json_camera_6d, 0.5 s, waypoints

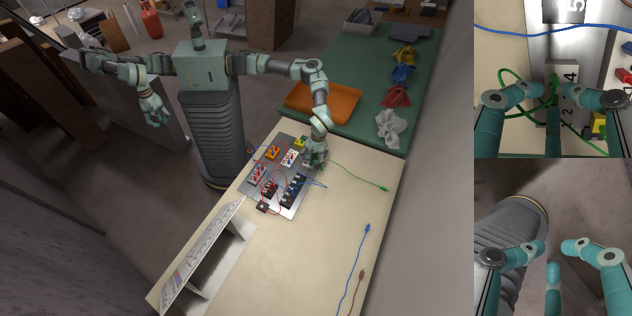R -350 -168 975, 10 59 80, -99 -4 16, 23, tips 0 -19 146, 17 9 147, -17 10 147. L 361 0 1015, 14 58 80, -99 2 15, 26, tips 0 20 146, 17 -10 146, -20 -12 147. Base. Camera 947, -10 -59 -80
{"right": {"position": [-0.350, -0.168, 0.975], "rotation": [-0.124, 0.807, -0.577, -0.987, -0.040, 0.156], "gripper": 0.023, "thumb": [0.000, -0.019, 0.146], "index": [0.017, 0.009, 0.147], "middle": [-0.017, 0.010, 0.147]}, "left": {"position": [0.361, 0.000, 1.015], "rotation": [-0.070, 0.812, -0.579, -0.988, 0.023, 0.153], "gripper": 0.026, "thumb": [0.000, 0.020, 0.146], "index": [0.017, -0.010, 0.146], "middle": [-0.020, -0.012, 0.147]}, "base": [0.000, 0.000, 0.000]}

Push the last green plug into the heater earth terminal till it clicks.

{"right": {"position": [-0.350, -0.168, 0.975], "rotation": [-0.124, 0.807, -0.577, -0.987, -0.039, 0.156], "gripper": 0.023, "thumb": [0.000, -0.019, 0.146], "index": [0.017, 0.009, 0.147], "middle": [-0.017, 0.010, 0.147]}, "left": {"position": [0.355, -0.039, 0.961], "rotation": [-0.072, 0.813, -0.578, -0.988, 0.022, 0.154], "gripper": 0.024, "thumb": [0.000, 0.020, 0.147], "index": [0.017, -0.010, 0.147], "middle": [-0.017, -0.010, 0.147]}, "base": [0.000, 0.000, 0.000]}
